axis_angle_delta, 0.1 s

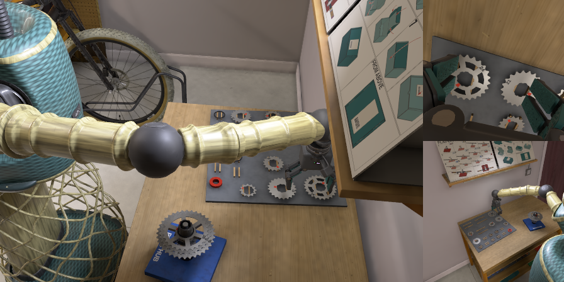R 928 -74 65, -1 0 -100, -99 -13 1, 108. Camera 766 -997 1044, -10 73 -67, 99 15 1

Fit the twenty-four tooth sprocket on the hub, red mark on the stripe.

position: 3.1 2.6 -2.2; rotation: -0.01 -1.00 -0.06 0.7
